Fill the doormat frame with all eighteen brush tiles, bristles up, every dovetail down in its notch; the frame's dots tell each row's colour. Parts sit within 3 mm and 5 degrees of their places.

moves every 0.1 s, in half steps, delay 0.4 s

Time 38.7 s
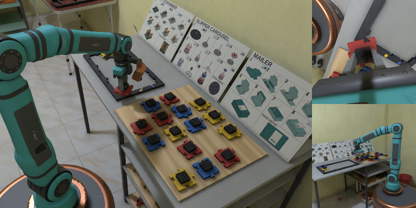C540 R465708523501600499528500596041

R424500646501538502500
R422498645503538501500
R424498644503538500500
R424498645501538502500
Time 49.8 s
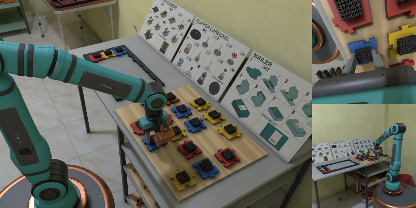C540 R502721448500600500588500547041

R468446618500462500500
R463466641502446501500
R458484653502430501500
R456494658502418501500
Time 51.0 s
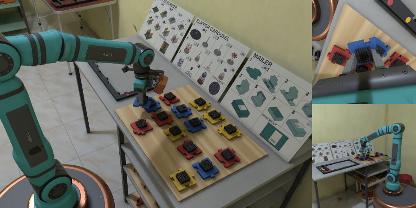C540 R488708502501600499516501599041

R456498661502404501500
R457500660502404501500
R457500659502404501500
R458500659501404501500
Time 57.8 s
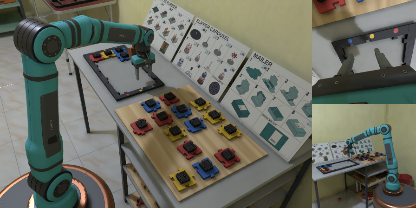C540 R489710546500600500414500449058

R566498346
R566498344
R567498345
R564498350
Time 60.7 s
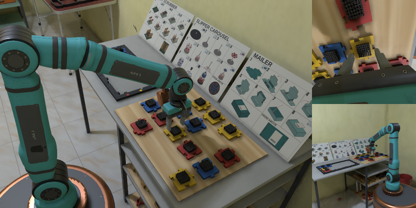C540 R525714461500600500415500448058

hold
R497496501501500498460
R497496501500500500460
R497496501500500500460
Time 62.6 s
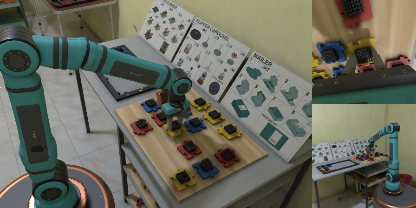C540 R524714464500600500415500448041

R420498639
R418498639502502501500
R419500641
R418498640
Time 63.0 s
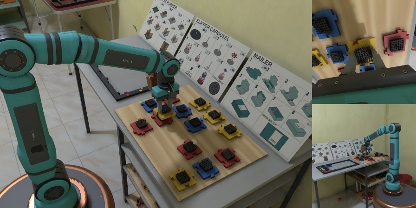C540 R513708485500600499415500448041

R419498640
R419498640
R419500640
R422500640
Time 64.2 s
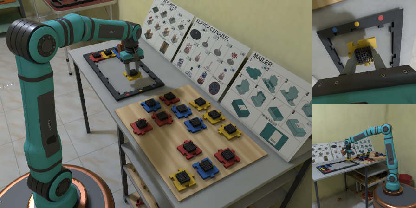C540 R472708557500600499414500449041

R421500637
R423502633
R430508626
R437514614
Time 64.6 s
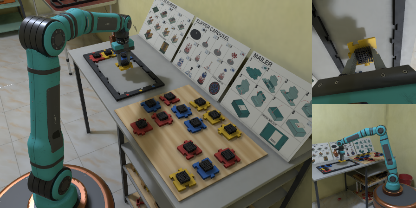C540 R459708581500600499414500449041

R449526590
R460536567
R477542538
R490542517
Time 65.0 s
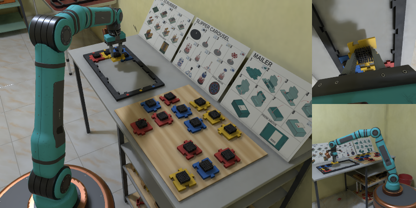C540 R446709603500600499414500449041

R498526503
R501512498
hold
hold
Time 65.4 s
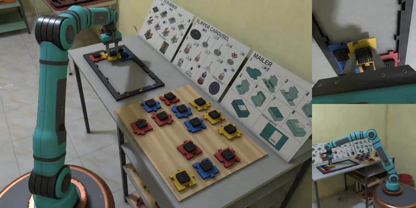C540 R440715615500600499414500449041

hold
hold
hold
R500496496
hold
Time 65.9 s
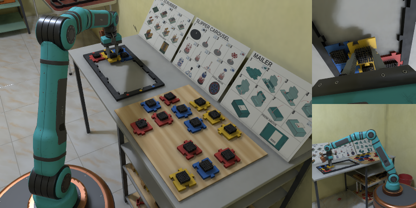C540 R440718615500600500414500449041

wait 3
R499498497500502500500
R500500496
R502502497
R501506498
R501508498
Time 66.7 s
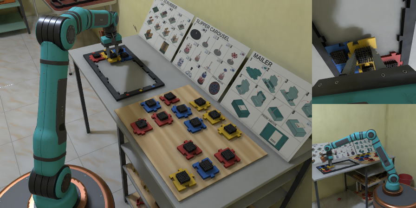C540 R440718615500600500414500449041

R499510497
R499510497
R499510497
R499510497
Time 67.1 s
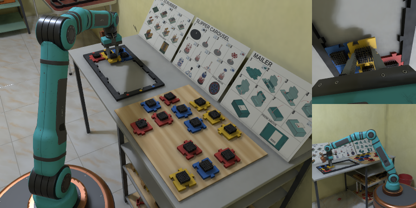C540 R440719614500600500414500450041

hold
hold
R501500498500500500517
hold
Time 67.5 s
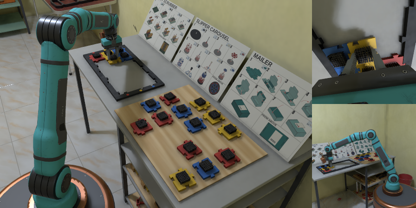C540 R440721614500600500414500449041

hold
hold
hold
R499480497
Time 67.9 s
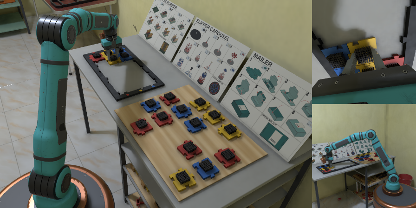C540 R440722614500600500414500449049

R500458496
R516438472
R542434441
R567446405
R585464383
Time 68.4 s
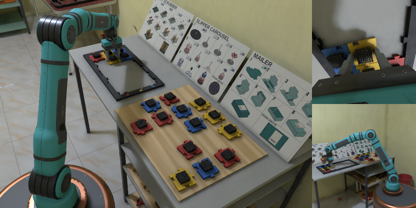C540 R440722614500600500414500449058

R592482371
R597492366
R598496365
R598496365
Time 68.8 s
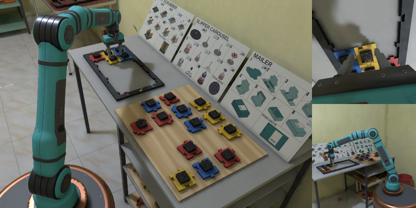C540 R446713607500600500414500449058

R598496365
R598496365
R599498363
R597498362
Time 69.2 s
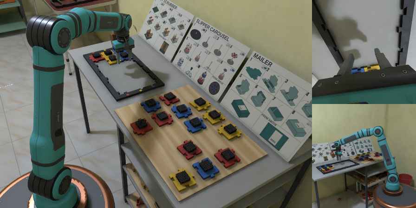C540 R460711588500600500414500449058

R597498362
R598498365
R598498365
R598498365
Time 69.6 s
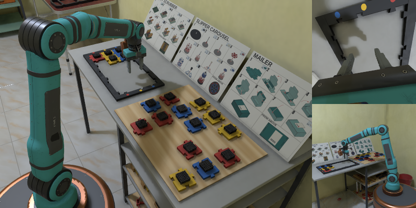C540 R476710565499600501414500449058

R598498365
R598498365
R598500365
R599498363
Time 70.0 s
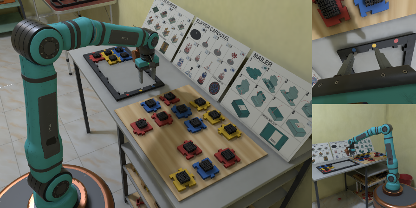C540 R493710542499600501414500449058

R600498364
R599498366
R599498366
R598498365
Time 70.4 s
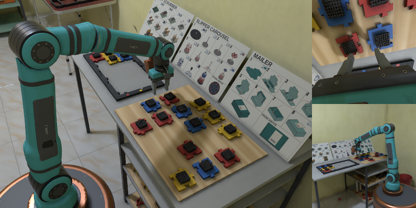C540 R512710516499600501414500449058

R598498365
R598498365
R598498365
R598498365
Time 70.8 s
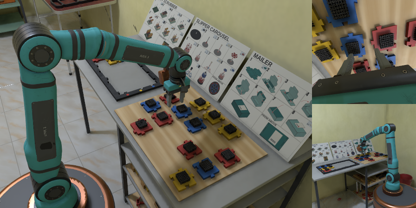C540 R529710493499600501414500449058

R598498365498502499500
R597498366
R592498373
R584500382
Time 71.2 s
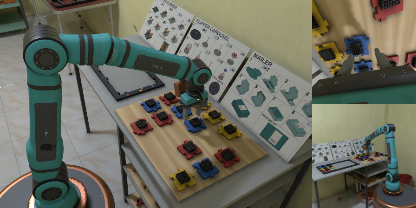C540 R545710470499600501414500449058

R575504398
R563506414
R549510434
R535512451
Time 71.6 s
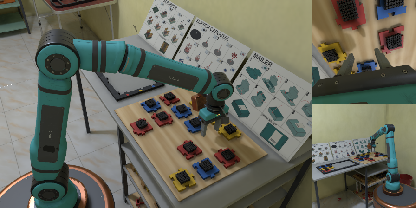C540 R562710448499600501413500450058

R521512468
hold
hold
hold
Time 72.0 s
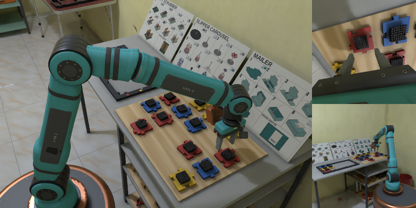C540 R572711433499600501413500450058

hold
hold
hold
R496498502
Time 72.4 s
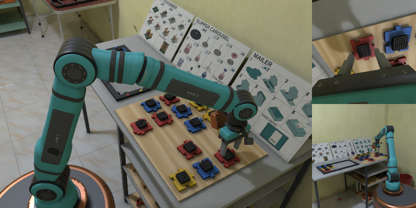C540 R576713428500600500413500450058

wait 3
R499514502
R498532503
R498540503
R497534501
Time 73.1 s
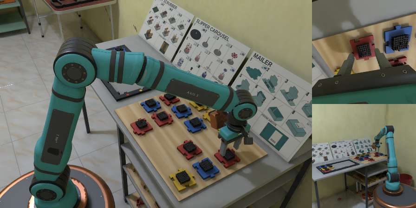C540 R576714428500600500413500450058

R497520501
hold
hold
R498496499501500498460
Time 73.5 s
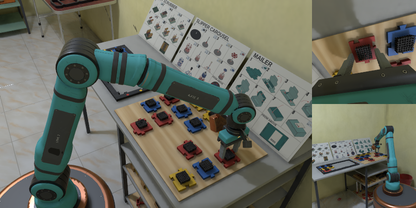C540 R576719429500600500413500450058

R498496499500500500460
R498496499498500499460
R497498501498500499490
R497496501500500500490
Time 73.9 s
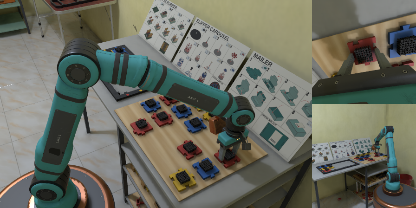C540 R576721429500600500413500450058

R497498501500500500490
hold
hold
hold
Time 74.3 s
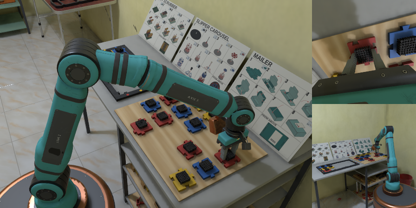C540 R576721429500600500413500450041

hold
R497474501
R492452507
R471432530501504498500
R447430557501506498500
R422444589500512500500
R404462607500516500500
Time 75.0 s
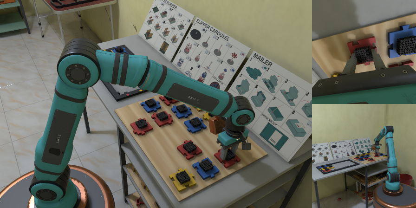C540 R576721429500600500413500450041

R397482617500522500500
R393492621502526501500
R392496622502530501500
R392498622502532501500
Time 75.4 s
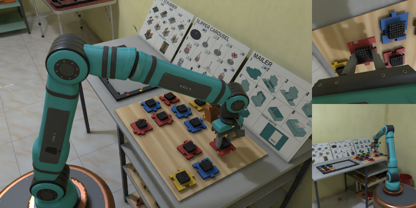C540 R571711435501600500412500452041

R393498623502536501500
R392498622502536501500
R392498622502536500500
R392496622502536500500
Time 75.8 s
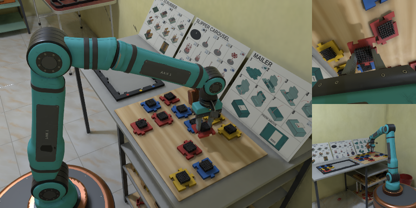C540 R554708455501600499407500464041

R391498623502536500500
R392498624502538502500
R391498623502538502500
R392498623502536502500
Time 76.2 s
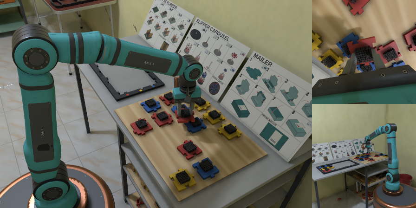C540 R534708478501600499401501487041

R392498622502536500500
R392498623502536500500
R392498623502536502500
R393498622502536501500
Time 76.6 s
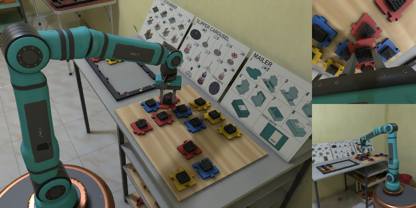C540 R515708499500600499400500509041

R393498621503538501500
R394498622503538501500
R392498623501538502500
R393500624501536502500
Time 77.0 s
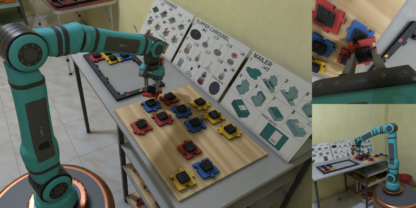C540 R499708518501600499404501527041

R393498622501536502500
R393498622503536501500
R394498622501536502500
R394498623501536502500
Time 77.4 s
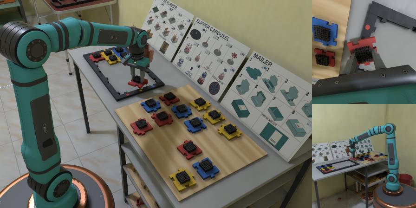C540 R481708538501600500412501548041

R394500624501536501500
R393500622501534501500
R394498622501528501500
R397500620502524501500
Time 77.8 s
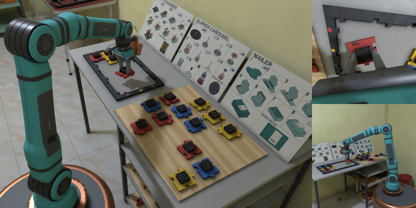C540 R461708562501600500426501567041

R404506610502518501500
R412512600502514501500
R431524581502510501500
R448536562
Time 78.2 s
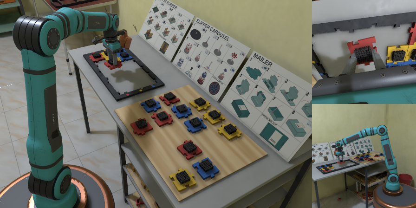C540 R445708581501600499439501579041

R469544535
R486542515
R496528502
hold
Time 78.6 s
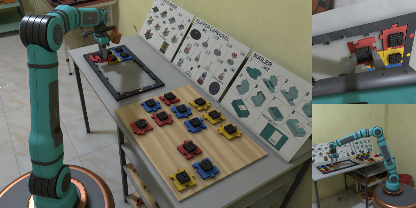C540 R429709599500600500448501585041

hold
hold
hold
hold
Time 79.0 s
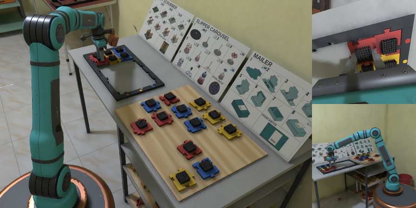C540 R424718606500600500449500586041

R502496497
R503496495
hold
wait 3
R499498497
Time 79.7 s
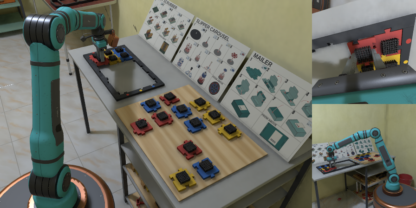C540 R424718605500600500449500586041

R499502497
R499506497
R499508497
R499510497
R499510497
R499512497
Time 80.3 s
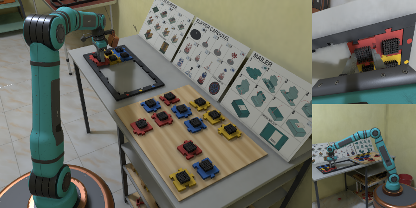C540 R424718605500600500449500586041

R501512498
R501508498
hold
hold
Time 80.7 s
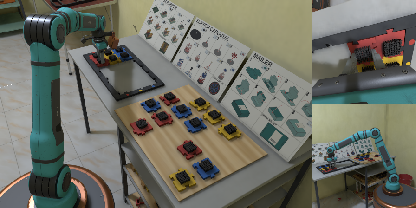C540 R424721605500600500449500586041

R499496497
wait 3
R501496498500500500517
hold
hold
R499498497
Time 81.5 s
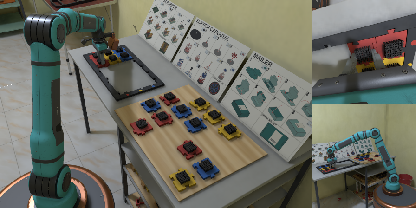C540 R424722605500600500449500586041

R499494497
R500474496
R506452490
R533438464
R563440432
